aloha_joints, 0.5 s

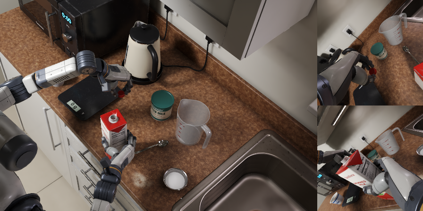R joints 1 21 -29 115 20 -24 83, 454 21 133, 29 93 -20, 95 -30 -1, 61, tips 12 10 124, 21 85 125, 5 86 126, -13 89 122, -27 88 110. L joints 56 29 -39 89 40 -82 23, 573 136 170, 5 -1 -100, -98 21 -5, 20, tips 15 -29 125, 24 -64 125, 6 -64 125, -10 -41 57, -21 -41 52. Torso joints 678. Camera 4 -556 1248, 46 41 -79, 74 -67 8
[0.983, 0.509, -0.677, 1.557, 0.697, -1.424, 0.393, 0.21, 0.015, -0.029, 0.125, 0.024, -0.064, 0.125, 0.006, -0.064, 0.125, -0.010, -0.041, 0.057, -0.021, -0.041, 0.052, 0.018, 0.369, -0.498, 2.000, 0.344, -0.416, 1.457, 0.63, 0.012, 0.010, 0.124, 0.021, 0.085, 0.125, 0.005, 0.086, 0.126, -0.013, 0.089, 0.122, -0.027, 0.088, 0.110, 0.678]

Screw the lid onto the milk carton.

[1.202, 0.364, -0.701, 1.628, 0.531, -1.857, 0.792, 0.06, 0.016, -0.040, 0.121, 0.023, -0.058, 0.124, 0.006, -0.060, 0.123, -0.010, -0.043, 0.056, -0.021, -0.041, 0.052, 0.017, 0.367, -0.500, 1.996, 0.342, -0.419, 1.456, 0.48, 0.013, 0.035, 0.121, 0.020, 0.071, 0.124, 0.004, 0.077, 0.125, -0.013, 0.086, 0.122, -0.028, 0.089, 0.109, 0.678]
